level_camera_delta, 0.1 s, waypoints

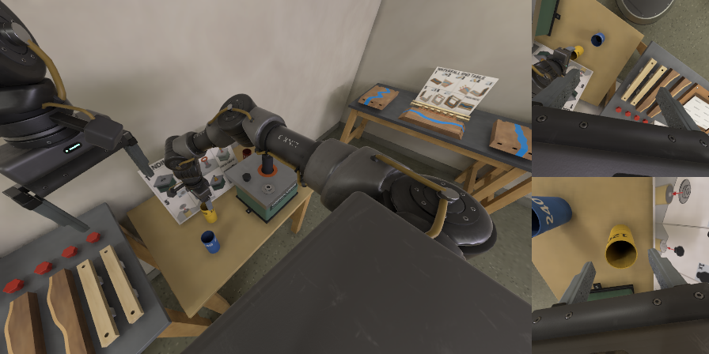R -264 635 420, 0 100 0, -77 0 64, 76. L -249 240 174, 0 100 0, -43 0 -91, 110. Base. Camera 783, 0 75 66, 100 0 0

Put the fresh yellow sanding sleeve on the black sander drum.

R501519501500501500497 L500500500 B500500499
